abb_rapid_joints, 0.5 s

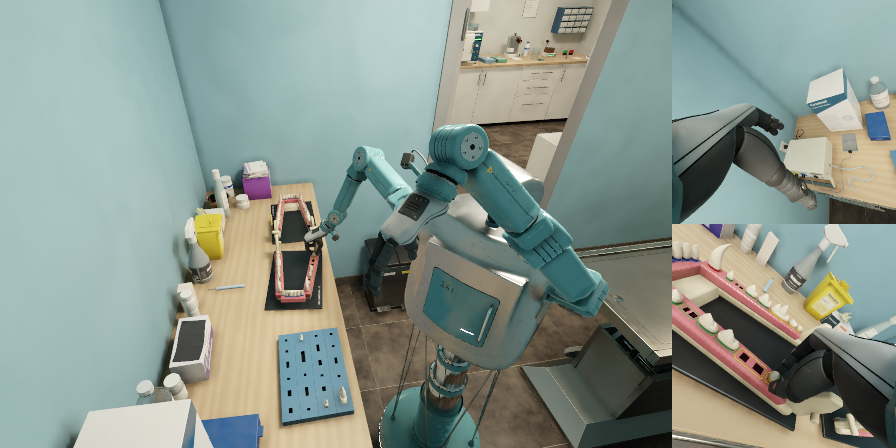R joints 55 120 -126 101 140 16 -19, 63 -677 78, 0 0 -100, 62 -79 0, 5, tips 15 32 125, 16 60 126, 6 44 65. L joints 139 -15 -65 19 70 -102 33, 485 -5 693, 8 0 -100, -100 0 -8, 96, tips 15 12 123, 21 -106 124, 4 -106 125. Torso joints 488. Base. Camera 873 234 1108, -59 -56 -58, -69 73 -1
T_ROB_R: MoveAbsJ [55.1,119.9,-125.6,101.2,139.9,16.3,-19.2], vmax, fine, tool0;
T_ROB_R: g_MoveTo 4.8;
T_ROB_R: Set_thumb [15.4,32.2,124.6];
T_ROB_R: Set_index [15.5,59.6,125.7];
T_ROB_R: Set_middle [6.3,44.4,64.6];
T_ROB_L: MoveAbsJ [138.5,-15.1,-65.3,19.0,69.6,-102.5,33.1], vmax, fine, tool0;
T_ROB_L: g_MoveTo 96.0;
T_ROB_L: Set_thumb [15.2,12.0,123.1];
T_ROB_L: Set_index [21.2,-105.7,124.2];
T_ROB_L: Set_middle [4.1,-106.2,125.3];
Set_torso [487.5];
Set_base [0.0,0.0,0.0];

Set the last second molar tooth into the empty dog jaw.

T_ROB_R: MoveAbsJ [55.8,119.4,-126.4,100.7,139.6,16.6,-18.9], vmax, fine, tool0;
T_ROB_R: g_MoveTo 0.0;
T_ROB_R: Set_thumb [15.3,37.2,123.6];
T_ROB_R: Set_index [16.6,55.6,124.7];
T_ROB_R: Set_middle [6.2,44.3,65.3];
T_ROB_L: MoveAbsJ [138.5,-15.1,-65.3,18.9,69.6,-102.4,33.1], vmax, fine, tool0;
Set_base [-0.2,0.0,0.0];
